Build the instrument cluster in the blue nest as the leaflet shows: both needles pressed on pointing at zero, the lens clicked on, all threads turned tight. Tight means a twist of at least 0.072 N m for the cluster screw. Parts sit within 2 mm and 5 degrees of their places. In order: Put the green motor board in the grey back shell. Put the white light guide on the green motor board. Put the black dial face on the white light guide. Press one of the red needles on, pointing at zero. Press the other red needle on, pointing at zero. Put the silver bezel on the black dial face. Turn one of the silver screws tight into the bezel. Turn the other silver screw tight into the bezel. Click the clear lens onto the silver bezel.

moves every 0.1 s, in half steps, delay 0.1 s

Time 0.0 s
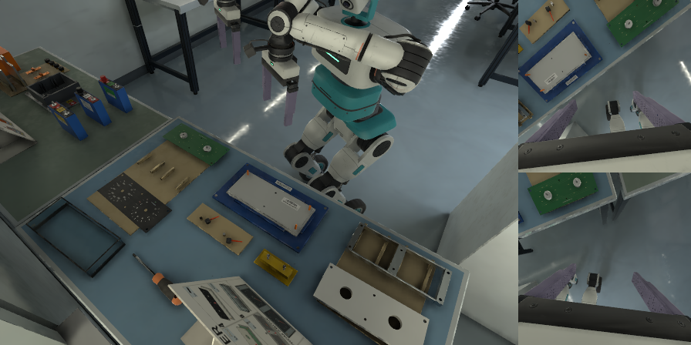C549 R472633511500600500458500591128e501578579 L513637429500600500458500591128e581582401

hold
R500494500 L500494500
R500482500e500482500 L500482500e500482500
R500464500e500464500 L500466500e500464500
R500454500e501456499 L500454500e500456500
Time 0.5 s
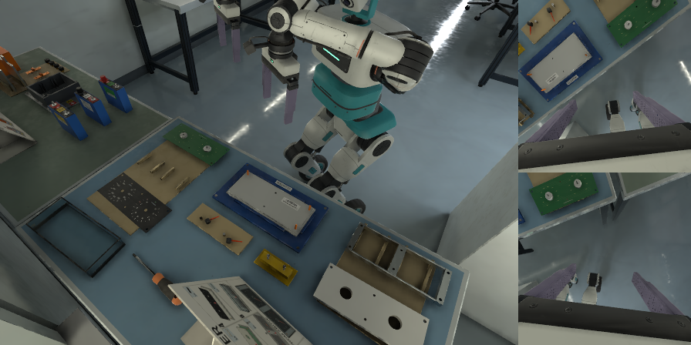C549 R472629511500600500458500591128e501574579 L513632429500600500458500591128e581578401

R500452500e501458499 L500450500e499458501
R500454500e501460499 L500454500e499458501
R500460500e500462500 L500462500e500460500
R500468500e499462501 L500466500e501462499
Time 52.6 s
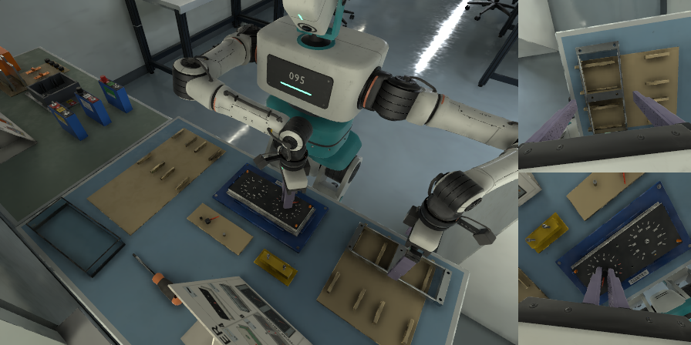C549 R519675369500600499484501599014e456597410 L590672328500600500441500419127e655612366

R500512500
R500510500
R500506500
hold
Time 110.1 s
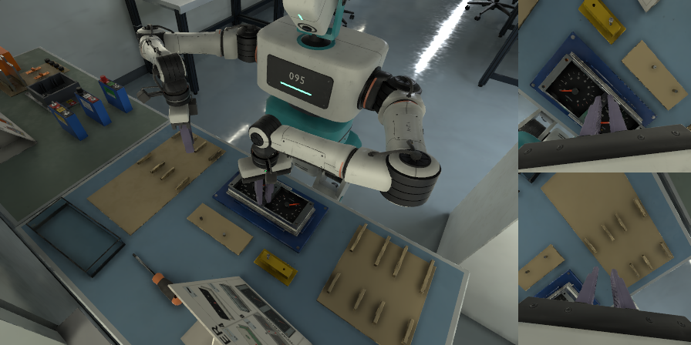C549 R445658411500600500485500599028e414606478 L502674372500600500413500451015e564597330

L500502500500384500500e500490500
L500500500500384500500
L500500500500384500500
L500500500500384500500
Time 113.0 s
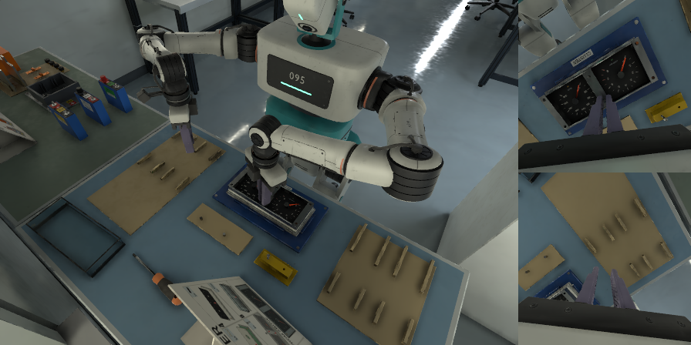C549 R445658411500600500485500599028e414606478 L503675372501600500532500405008e564594331

L497500502501616502500
L497500502501618502500
L497500502501618502500
L498500504501616502500
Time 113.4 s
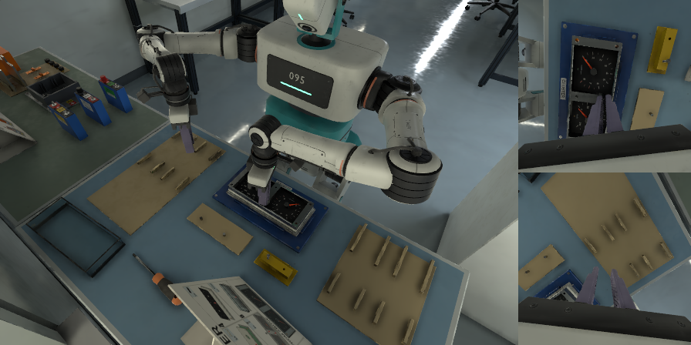C549 R445658411500600500485500599028e414606478 L503674371500600500455500411007e564595330

L498500504502616499500
L498500501502618499500e497506499
L500500500500618500500
L499500498501616502500
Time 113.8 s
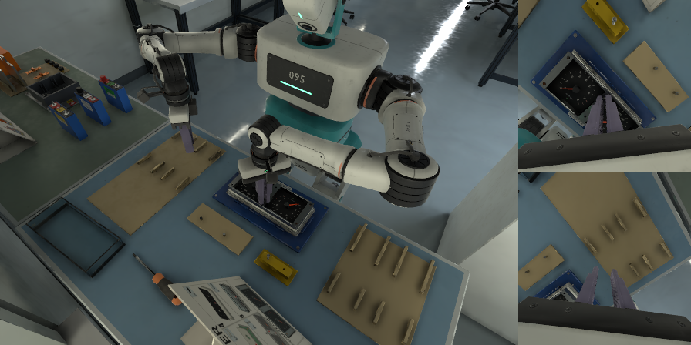C549 R445658411500600500485500599028e414606478 L503674372500600500400500490007e564597330

L499500498500616500500
L497500499500618500500e498500501
L497500499500618500500
L496500500501616502500
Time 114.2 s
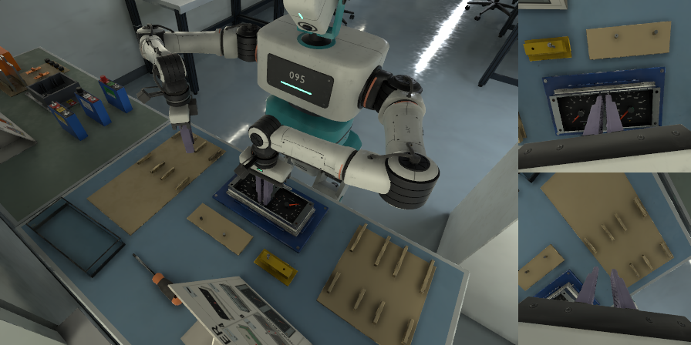C549 R445658411500600500485500599028e414606478 L503674372501600500430501572007e564599330

L497500502501616502500
L498500504501616502500e500500500
L499500503500618500500
L499500503500610500500
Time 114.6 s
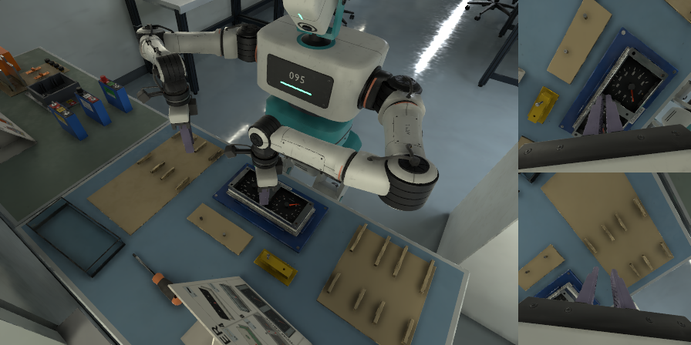C549 R445658411500600500485500599028e414606478 L502674371500600500501500600007e564599330

L499500503500568500500
hold
hold
L501500502500500500500
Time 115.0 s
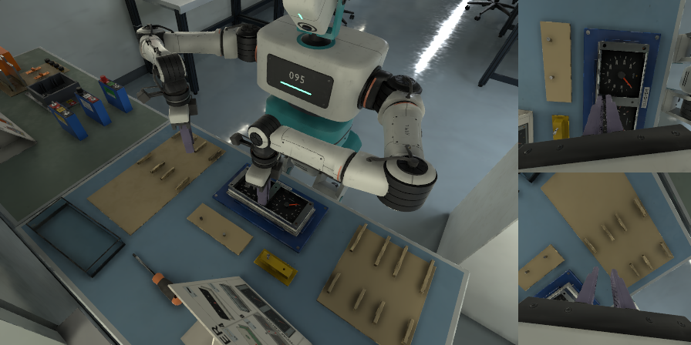C549 R445658411500600500485500599028e414606478 L502674372500600500541500591007e564600330

L500500500500500500518
hold
hold
hold
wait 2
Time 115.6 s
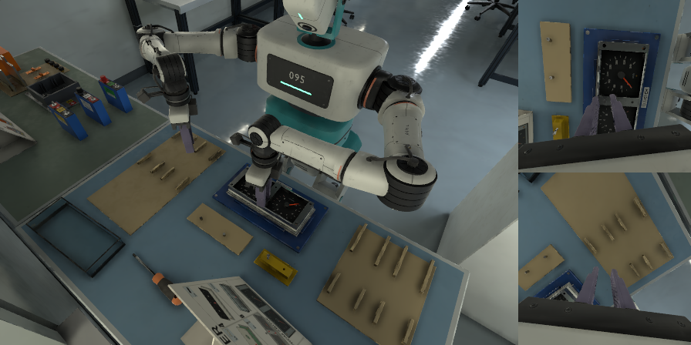C549 R445658411500600500485500599028e414606478 L502674372500600500541500591025e564600330

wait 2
L501480495500486500500
L502462487500468500500
L501464478500442500500
L503476470500418500500
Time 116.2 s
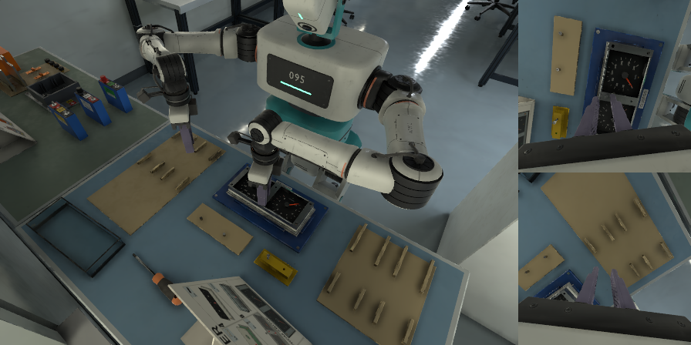C549 R445658411500600500485500599028e414606478 L502668369500600500517500599025e566597329

L503488466500408500500e521484497
L502496464500404500500e521486497
L502500464500404500500e517494497
L504500463500404500500e517498497
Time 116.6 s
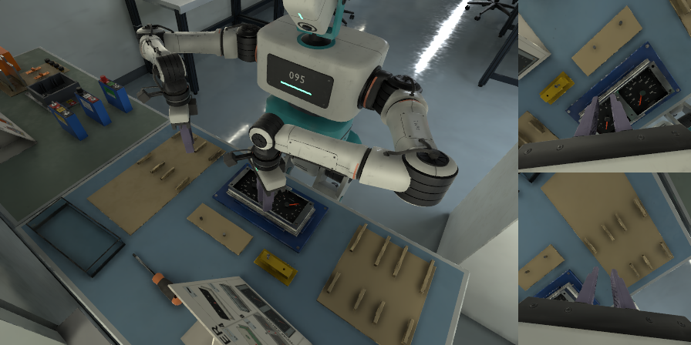C549 R445658411500600500485500599028e414606478 L503667361500600500447500585025e571595329

L502500464500404500500e515494498
L502500464500404500500e520492498
L502500464500404500500
L503500466500404500500
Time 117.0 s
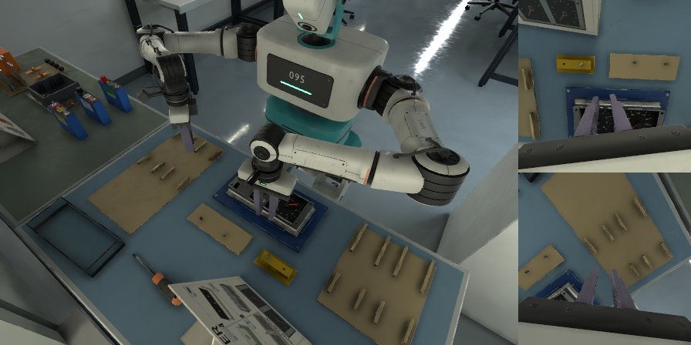C549 R445658411500600500485500599028e414606478 L503667353500600500403500526025e574594328

L502500464500404500500
L502500464500404500500
L504500463500404500500
L504500463500404500500e512490500
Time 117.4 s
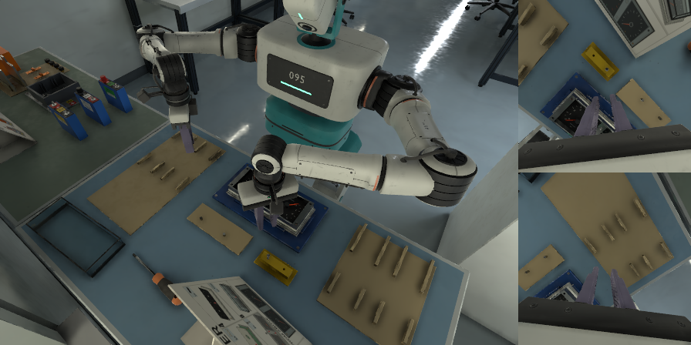C549 R445658411500600500485500599028e414606478 L504667346500600501408500462025e576594328

L502500464498404501500e510488501
L502500464498404501500e505492501
L502502464500404500500
L502502464500406500500
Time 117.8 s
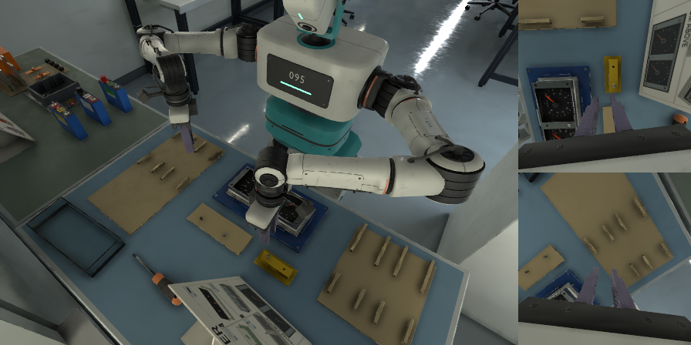C549 R445658411500600500485500599028e414606478 L504667337500600500467500406025e579592328

L504510467500412500500
L502520473500424500500
L500528481500448500500
L501530490499474498500
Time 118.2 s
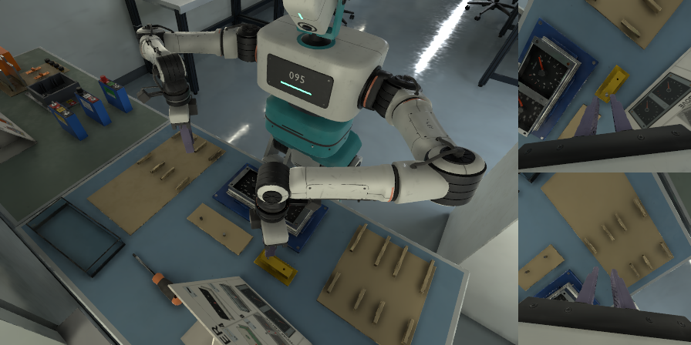C549 R445658411500600500485500599028e414606478 L505671331500600501522501403025e579593328

L501518497499490498500
L499504498498498501500
hold
L500500500
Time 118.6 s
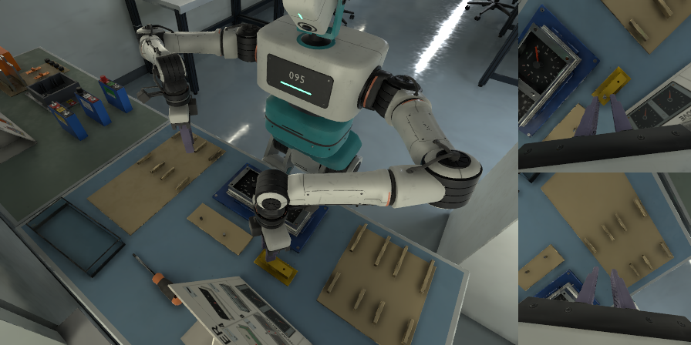C549 R445658411500600500485500599028e414606478 L505673330500600500527500404025e579594327

L500502500
L500512500
L500522500
L500524500
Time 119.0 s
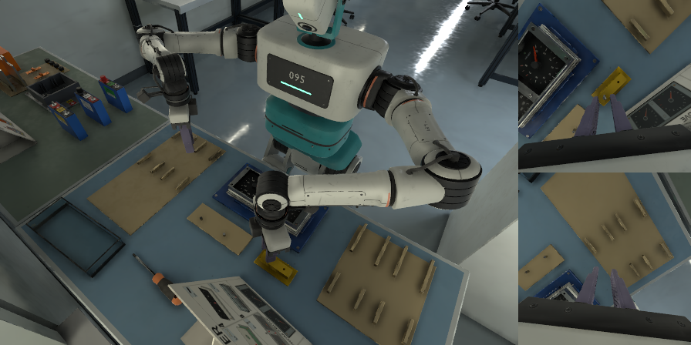C549 R445658411500600500485500599028e414606478 L505676330500600500527500404025e579596327

L500520500
hold
L500502500
L500500500500500500475
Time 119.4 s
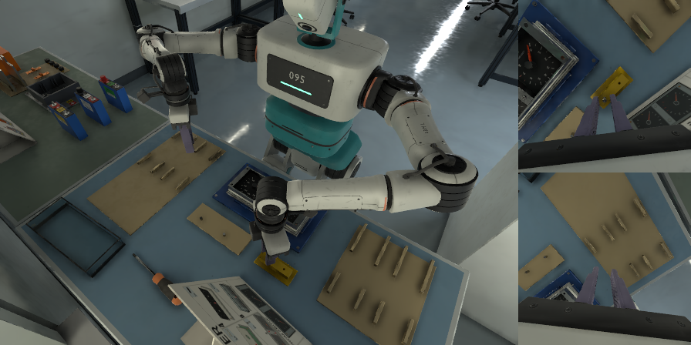C549 R445658411500600500485500599028e414606478 L505678330500600500527500404025e579597327

hold
hold
hold
hold
hold
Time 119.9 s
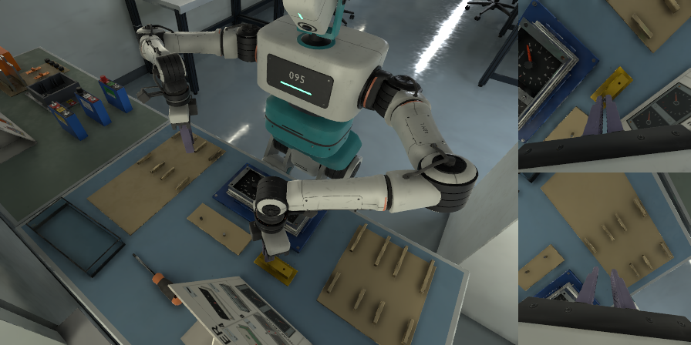C549 R445658411500600500485500599028e414606478 L505678330500600500527500404007e579597327

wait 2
L500480500
L500460500e502476503
L501450502e505470504
L502450503500498500500
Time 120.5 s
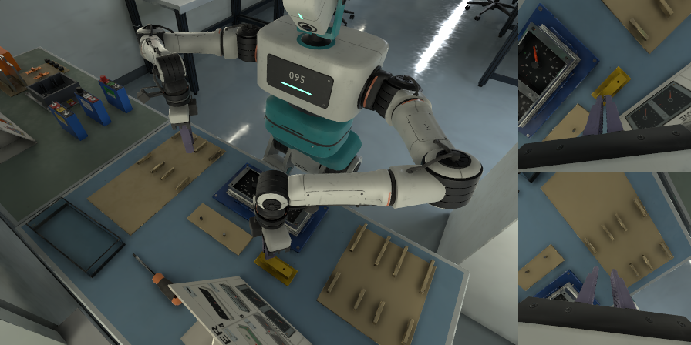C549 R445658411500600500485500599028e414606478 L505673330500600500527500404007e579594327

L503452512502488499500
L502458531502472499500
L506472564500446500500
L511486593500422500500e494466510
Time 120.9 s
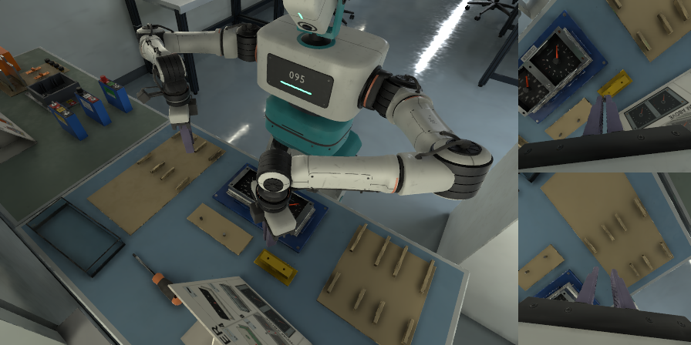C549 R445658411500600500485500599028e414606478 L506662338499600500549500413007e580588329

L514496606500410500500e488458514
L514500608502406499500e480462514
L512500607502406499500e472456519
L511500608502406499500e463422539
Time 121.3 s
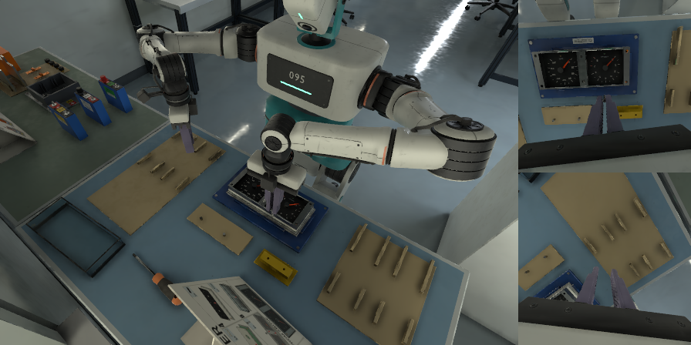C549 R445658411500600500485500599028e414606478 L509662359500600499590500457007e578581331

L511500605502408499500e458414551
L514498597503414501500e461430551
L511506573503436501500e466450541
L504516542502462499500
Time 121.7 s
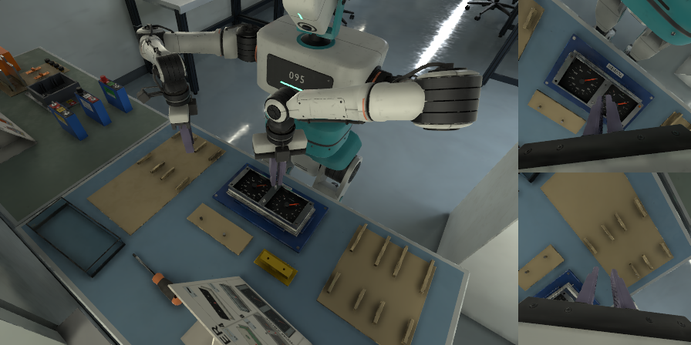C549 R445658411500600500485500599028e414606478 L512662382500600499597501525007e567562344

L501514521502480499500
L500506507
hold
hold
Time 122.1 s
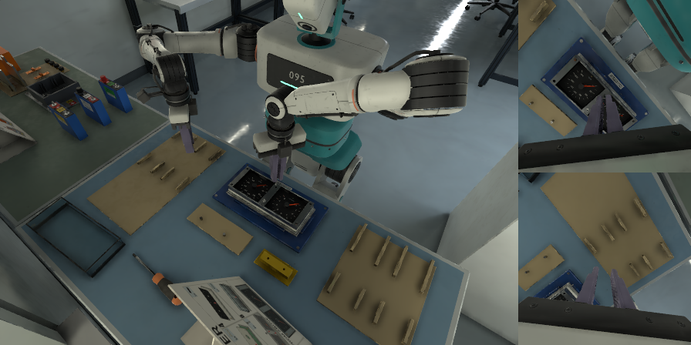C549 R445658411500600500485500599028e414606478 L512664385500600500594500534007e565561345

hold
L499502498
L499504498
L499506498
L500506500
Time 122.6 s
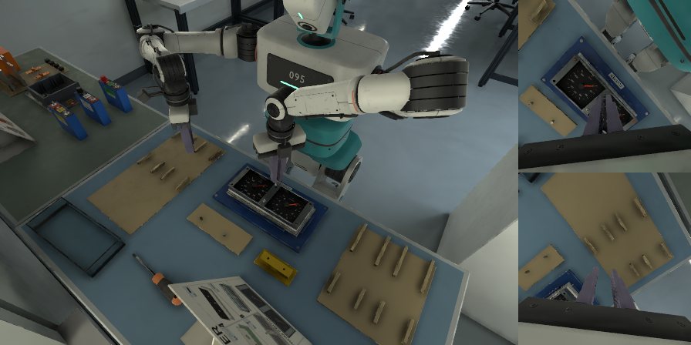C549 R445658411500600500485500599028e414606478 L512665384500600500594500534007e564561345

L500506500
L500508500
L500510500
L500510500
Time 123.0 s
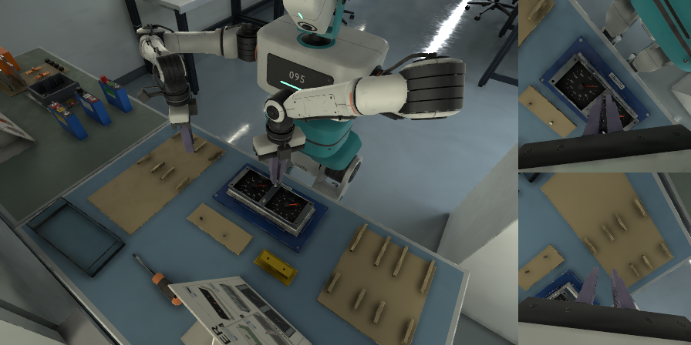C549 R445658411500600500485500599028e414606478 L512667384500600500594500534007e563562345

L500510500
L500510500
L500510500
L500510500
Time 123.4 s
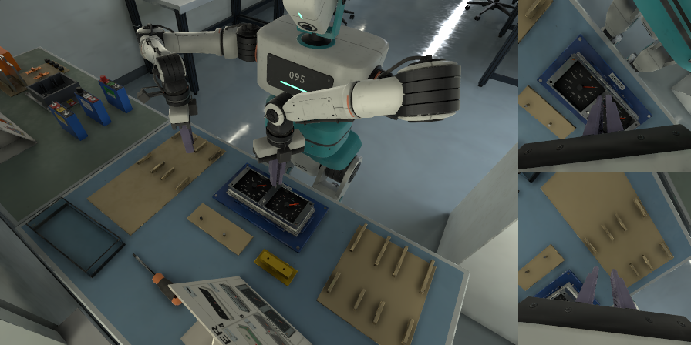C549 R445658411500600500485500599028e414606478 L512669384500600500594500534007e562563344

L500510500
L500510500
L500510500
L500510500
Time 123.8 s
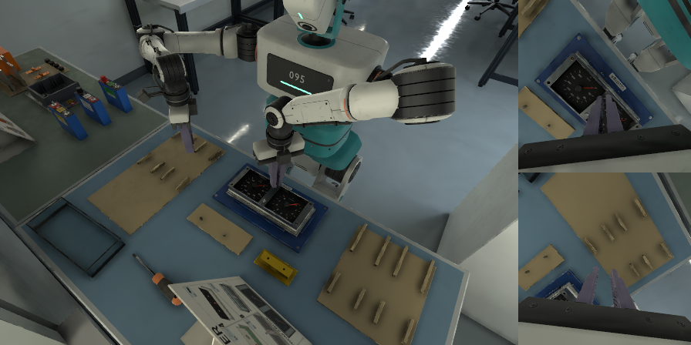C549 R445658411500600500485500599028e414606478 L512671384500600500594500533007e561564344

L500510500501500502500
L500510500
L500510500
L500510500
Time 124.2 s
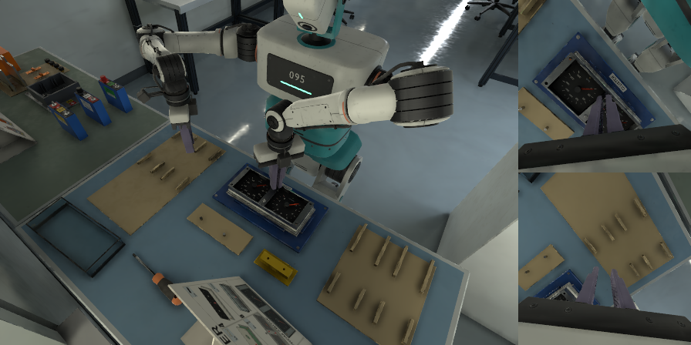C549 R445658411500600500485500599028e414606478 L512673384500600500594500534007e561565344

L498506501
L500500500
L498500501
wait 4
L497500499500548500500
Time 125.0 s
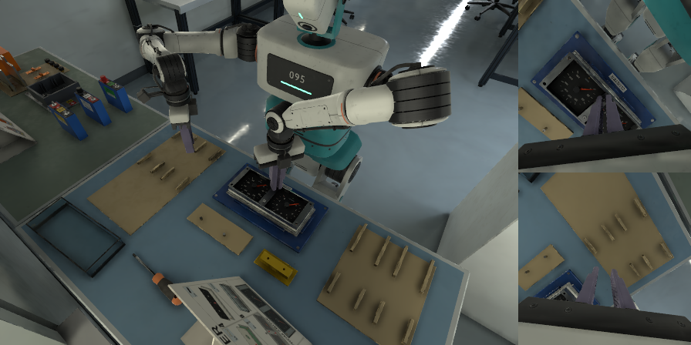C549 R445658411500600500485500599028e414606478 L512674384500600500594500534008e560565344

L497500499500596500500
L497500499500610500500
L498500501501612502500
L498500501501612502500e505524485
